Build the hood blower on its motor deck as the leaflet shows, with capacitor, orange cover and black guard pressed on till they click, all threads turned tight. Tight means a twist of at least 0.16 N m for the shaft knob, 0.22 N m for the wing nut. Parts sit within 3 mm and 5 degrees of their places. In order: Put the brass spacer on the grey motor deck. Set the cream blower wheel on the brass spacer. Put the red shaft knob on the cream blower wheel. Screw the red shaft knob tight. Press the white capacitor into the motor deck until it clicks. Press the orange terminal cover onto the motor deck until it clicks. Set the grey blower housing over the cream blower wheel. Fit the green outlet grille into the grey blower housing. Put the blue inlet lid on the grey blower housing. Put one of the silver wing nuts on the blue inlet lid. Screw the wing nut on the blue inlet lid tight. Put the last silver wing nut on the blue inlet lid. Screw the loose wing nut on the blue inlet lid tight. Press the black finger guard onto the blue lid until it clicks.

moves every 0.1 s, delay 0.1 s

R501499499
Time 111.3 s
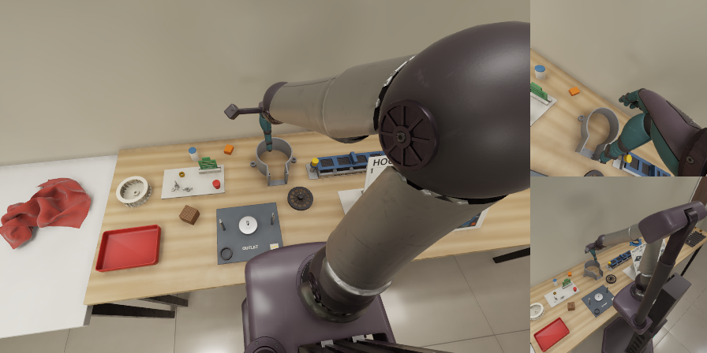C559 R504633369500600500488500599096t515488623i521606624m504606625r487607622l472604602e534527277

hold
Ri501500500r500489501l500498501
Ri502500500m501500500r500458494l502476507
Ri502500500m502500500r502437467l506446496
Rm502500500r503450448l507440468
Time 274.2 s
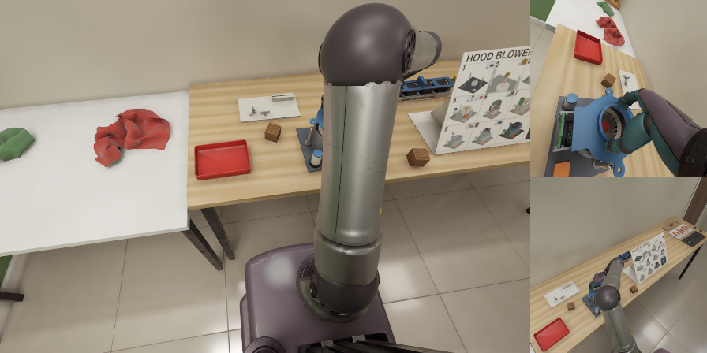C559 R558628381500600497408501538072t514505625i524591626m506592625r490543556l478542551e531541315

hold
Rt504553487i498473498m499469494
Rt505555486i497472498
hold
Rt505554487i498473498
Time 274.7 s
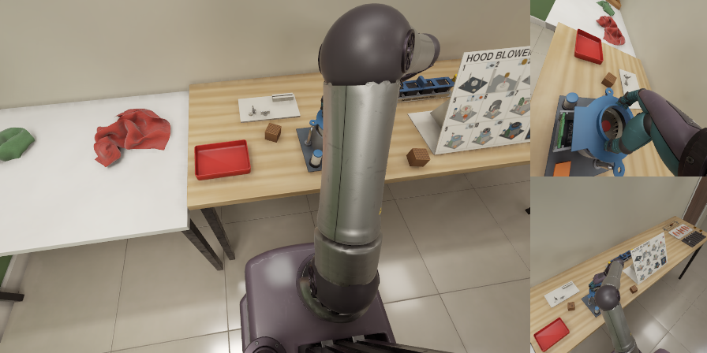C559 R558629381500600497408501538072t514505625i524591626m506592625r490543556l478542551e531541316

Rt505555486i498472498
hold
hold
hold
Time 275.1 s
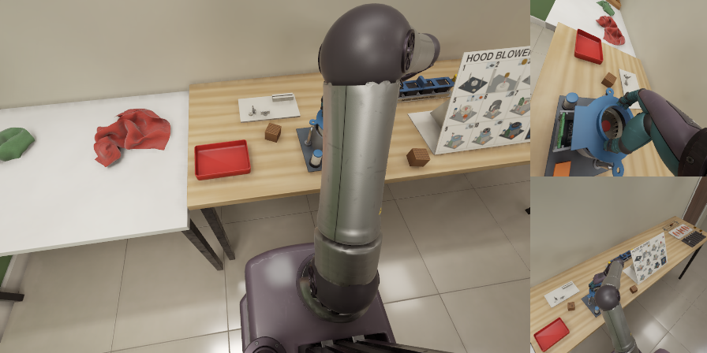C559 R558629381500600498408501538072t515505625i523591626m505591626r490543556l478542551e531541316

R500504497
R499509496501500499500
R499511496
R499511497
R500510499501500500500
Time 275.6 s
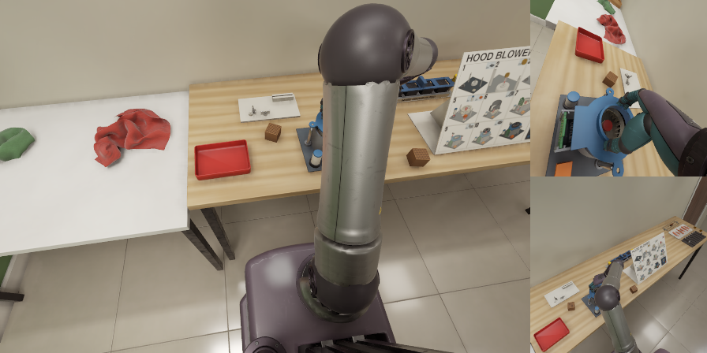C559 R558631380500600498408501538072t515505625i523591626m505591626r490543556l478542551e531541316

R501510499
R501509499
R501507499
R500505499
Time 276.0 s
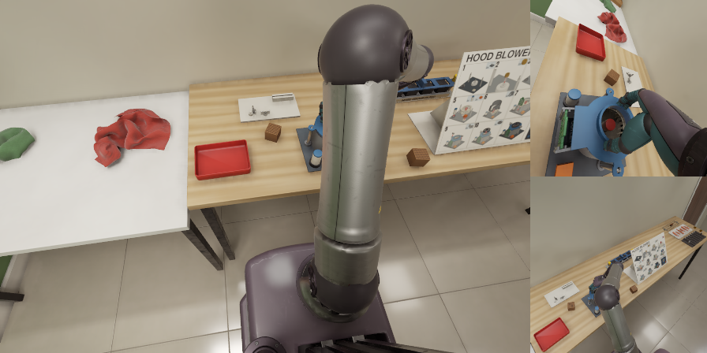C559 R558635380500600499408501538072t515505625i523591626m505591626r490543556l478542551e531542317

R500502499
hold
Rt503555486
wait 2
R500499499t501530497i499486500m501483498
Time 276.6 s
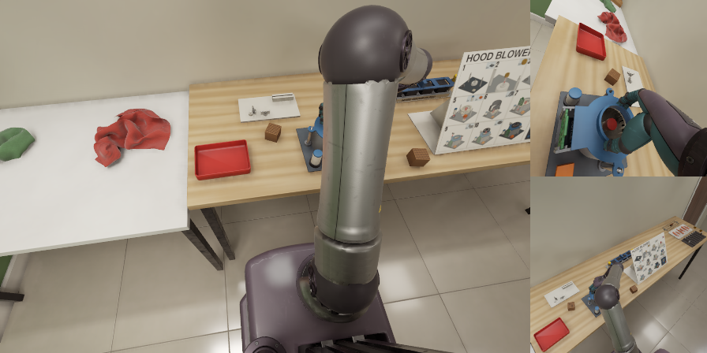C559 R558636380500600499408500538072t515504625i523591626m506592625r490543556l478542551e532543318

Rt501500500i500500501m500499500
Rt500498500i500502500m500502500
Rt500497500i500503500m500504500
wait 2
Rt500499500m500503500r500499502l500499501
Rt500497500i500502500r500496503l501498505
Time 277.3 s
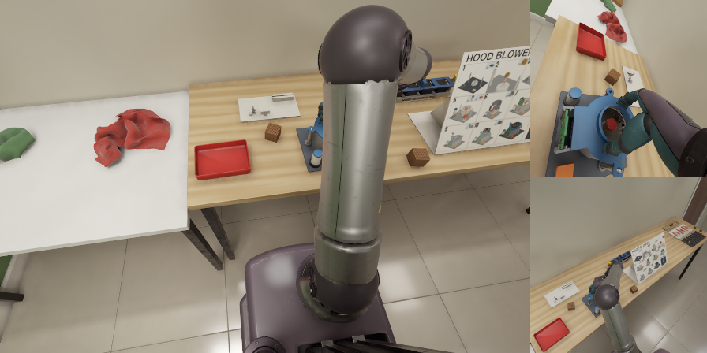C559 R558636380500600499408501538080t515500625i523595626m506596626r490543556l478542551e532542317

R500494499t500497500r500499505l500499503
R499485500500501500500t500497499i500502499r500499504l501499506e496497496
R490479505500506500500t500509499i501491499m501489500r500500507l501499505
R475478514501514501500
